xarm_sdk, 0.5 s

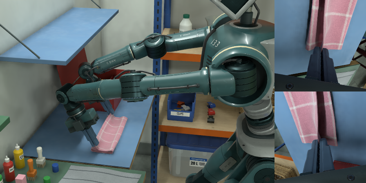R 527 -119 37, -47 -3 -88, 88 1 -47, 2. L 525 127 39, -45 4 -89, -89 0 45, 2. Base. Camera 151 1265 799, 17 -89 -42, -98 -19 0
right.set_servo_cartesian([526.6, -119.2, 37.2, -152.1, 1.6, 91.3])
right.set_gripper_position(14)
left.set_servo_cartesian([524.8, 127.4, 39.1, 153.0, 1.8, -90.8])
left.set_gripper_position(14)
base.move(0.0, 0.0, 0.0)

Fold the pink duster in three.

right.set_servo_cartesian([535.5, -119.3, 53.6, -157.2, 1.7, 91.1])
right.set_gripper_position(199)
left.set_servo_cartesian([533.0, 126.8, 55.3, 156.6, 1.6, -90.2])
left.set_gripper_position(204)
base.move(0.0, 0.1, 0.0)
